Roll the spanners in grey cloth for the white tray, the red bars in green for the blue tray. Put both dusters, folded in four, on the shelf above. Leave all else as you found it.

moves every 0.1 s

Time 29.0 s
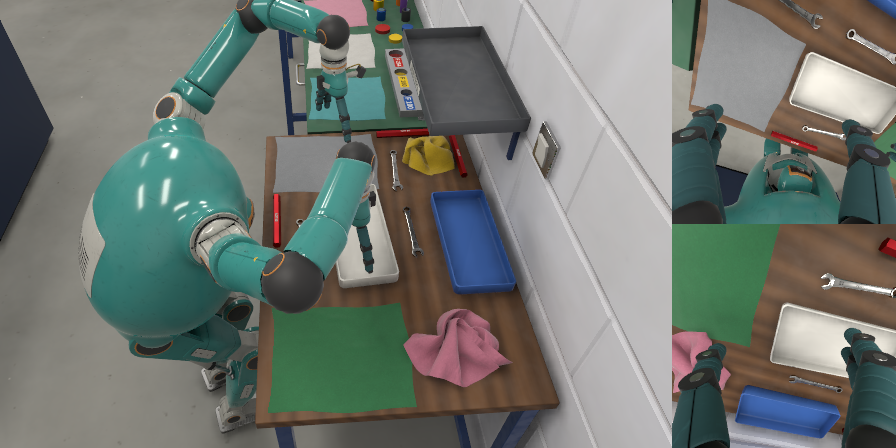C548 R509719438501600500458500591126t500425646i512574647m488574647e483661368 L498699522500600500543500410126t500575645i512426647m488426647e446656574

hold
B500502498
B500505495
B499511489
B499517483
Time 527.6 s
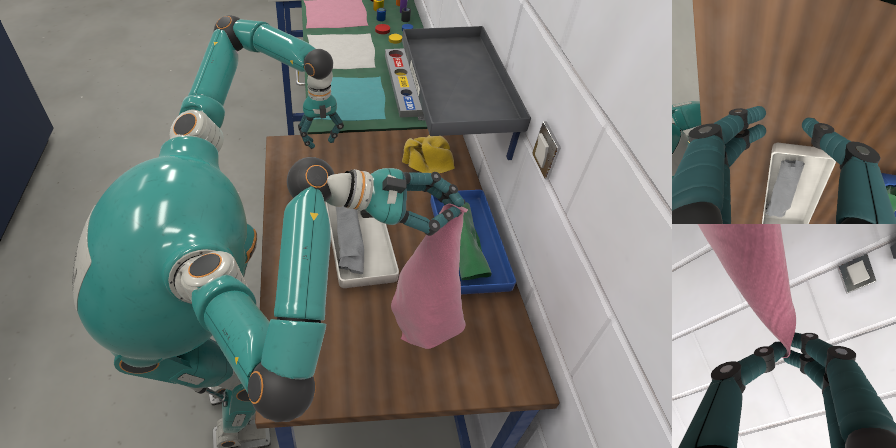C548 R546650395595531506504467594000t500494643i512507645m488506645e481676333 L488730541500600500597500524040t500529645i512472647m488472647e427675585

hold
hold
hold
hold
hold
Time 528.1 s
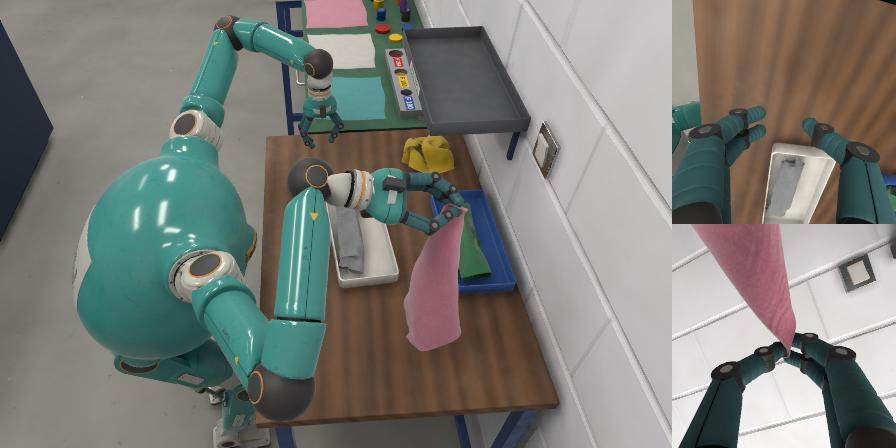C548 R546650395595531506504467594000t500494643i512507645m488506645e481676333 L488730541500600500597500524040t500529645i512472647m488472647e427675585

hold
hold
hold
hold
hold
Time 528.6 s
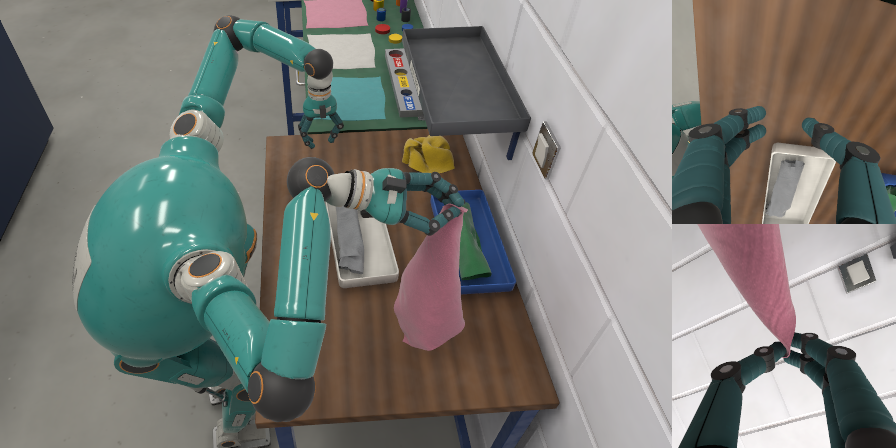C548 R546650395595531506504467594000t500494643i512507645m488506645e481676333 L488730541500600500597500524040t500529645i512472647m488472647e427675585

hold
hold
hold
hold
hold
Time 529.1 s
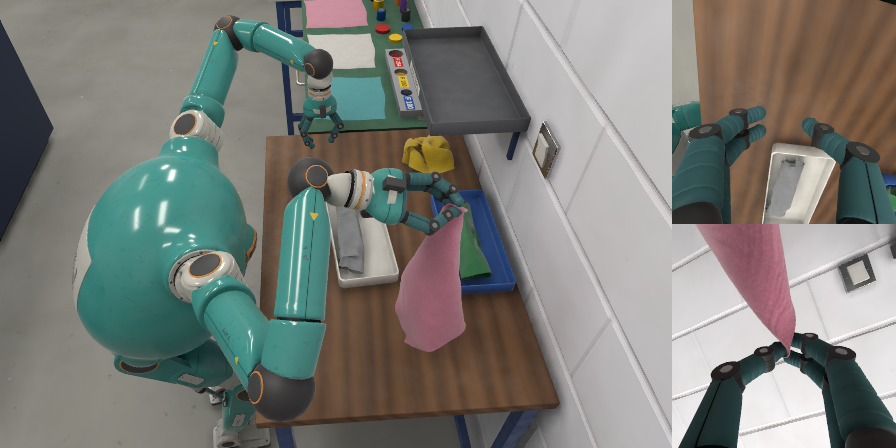C548 R546650395595531506504467594000t500494643i512507645m488506645e481676333 L488730541500600500597500524040t500529645i512472647m488472647e427675585

hold
hold
hold
R500500501
R501500503 B499499499
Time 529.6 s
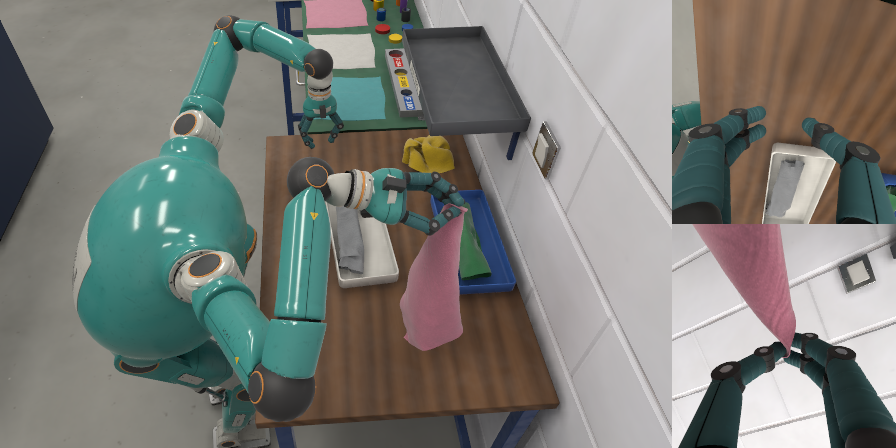C548 R547650396595531506504467594000t500494643i512507645m488506645e481676333 L488730541500600500597500524040t500529645i512472647m488472647e427675585

R501500504 B499498499
R501500504 B498497499
R502500505 B498496499
R502500507500499500500 B498495498
R502500508e503496504 B497495497
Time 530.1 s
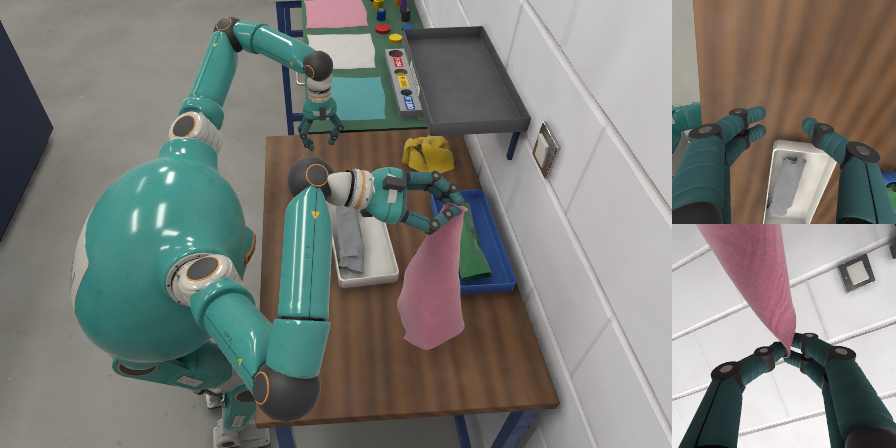C548 R547650396595531506504467594000t500494643i512507645m488506645e483676332 L488730539500600500597500524040t500529645i512472647m488472647e428675583

R503500509e505496505 B496494497
R502499510500499499500 B496493497
R503500511 B496493497
R505500512 B495492496
R504500515500499500500 B495491496
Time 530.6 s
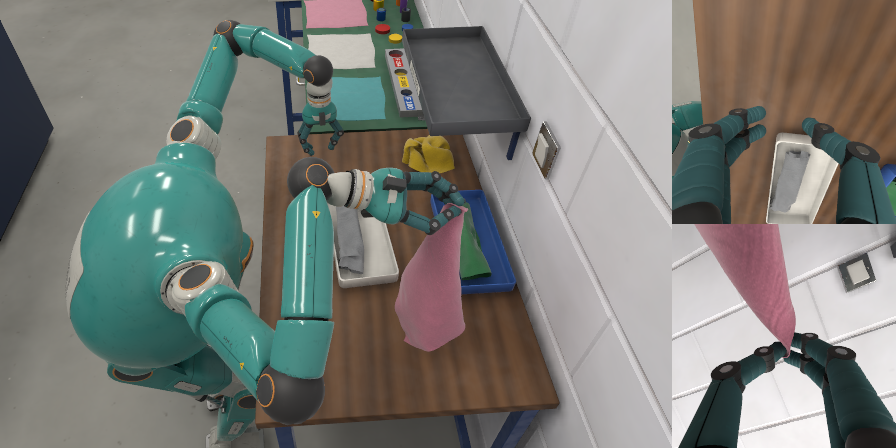C548 R547650396595531506504467594000t500494643i512507645m488506645e484674331 L488730533500600500597500523040t500529645i512472647m488472647e428675578

R503499515 B495490495
R505500516500499500500 B494490495
R506501517 B494489495
R505500518500499500500 B493489495
R505499519500498500500 B493488495
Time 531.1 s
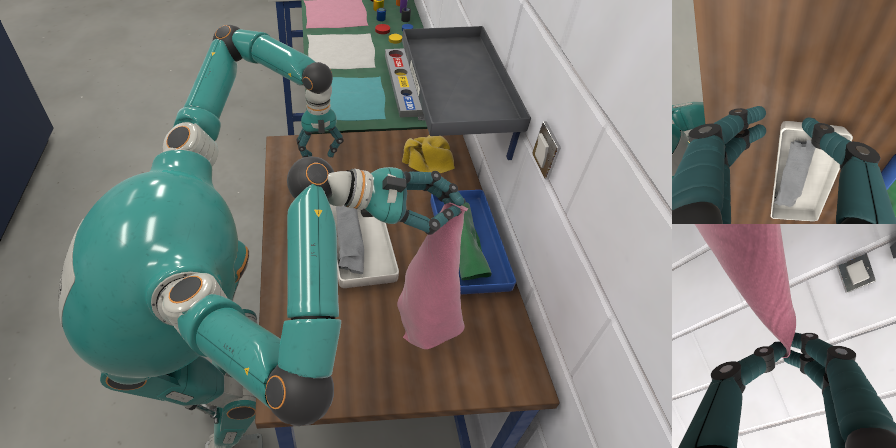C548 R547650396595531506504467594000t500494643i512507645m488506645e487673330 L488730525500600500598500521040t500529645i512472647m488472647e429675571

R505499519 B493488494
R505500520 B493487494
R506500521500499500500 B492487494
R506500522500498499500 B492486494
R505500522 B492486493
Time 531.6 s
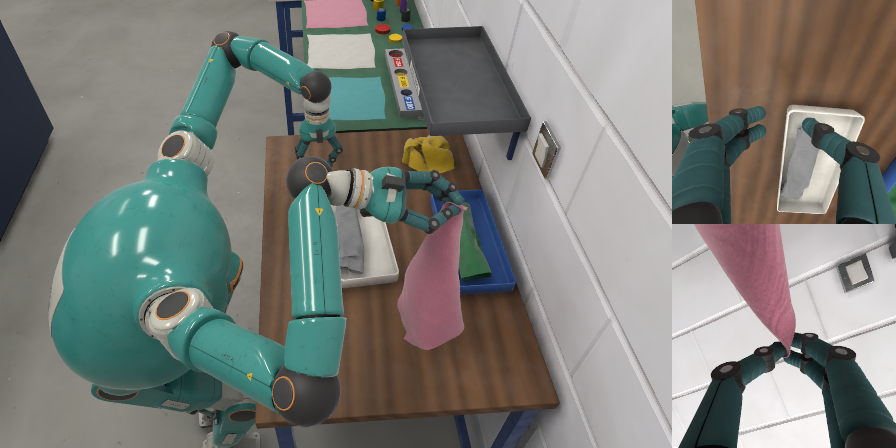C548 R546650396595530507504467594000t500494643i512507645m488506645e490671329 L487730515500600500598500518040t500529645i512472647m488472647e429675563

R506500522500499500500 B492486493
R507500523500498500500 B492486493
R507500524e508495516 B491485493
R506500523500499500500 B491485493
R506499523500498500500 B491485493
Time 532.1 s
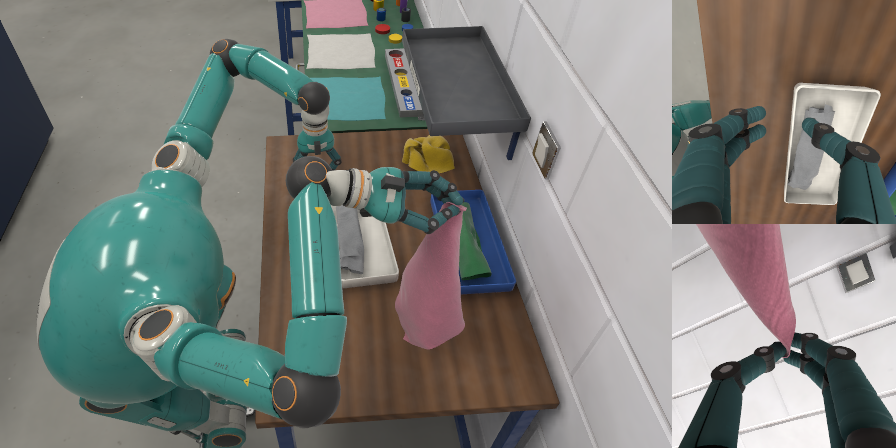C548 R546650396595531506505467594000t500494643i512507645m488506645e490669328 L486730504500600500599500516040t500529645i512472647m488472647e430675554

R507499523 B491485493
R507500524 B491485493
R506500523500498499500 B492485493
R506500523 B492485493
R507500523500498500500 B492485493
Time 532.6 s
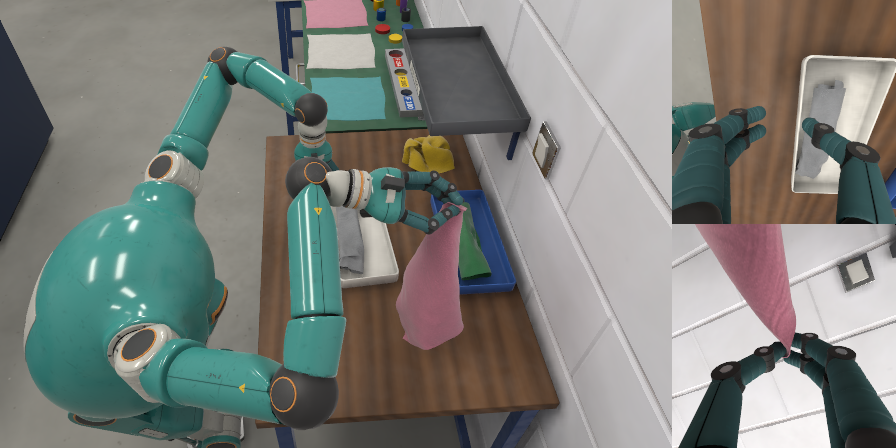C548 R547650396595531506504468594000t500494643i512507645m488506645e489668327 L485730493500600500599500513040t500529645i512472647m488472647e430675544

R507500524 B491485494
R506500523500499500500 B491486494
R506499523500499500500 B492486493
R506499522500498500500 B492486493
R507500521 B492487494
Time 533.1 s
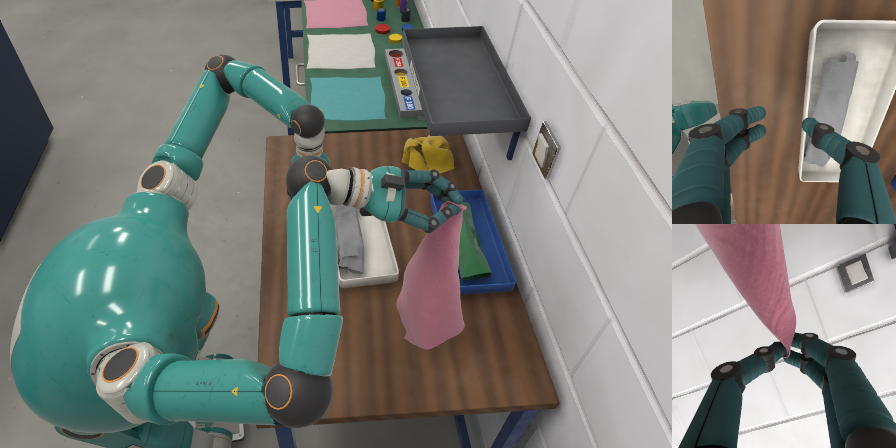C548 R547649396595531506504468595000t500494643i512507645m488506645e487667327 L484730483500600500599500511040t500529645i512472647m488472647e430675534

R505500520500499499500 B492487494
R504500521e502497515 B493487494
R505500519500498500500e501496514 B493488494
R506500517 B493489495
R505500518 B494489495
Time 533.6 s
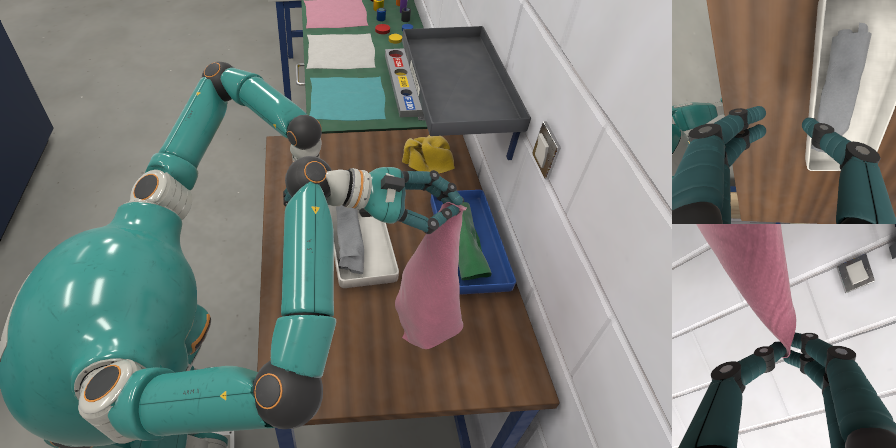C548 R546650396595531506504468595000t500494643i512507645m488506645e484666326 L482730473500600500600500509040t500529645i512472647m488472647e429675527

R504499518500499499500 B494489495
R505500515 B494490495
R505500513500499500500 B495491496
R503500514 B495491496
R504500513500499500500 B495492496
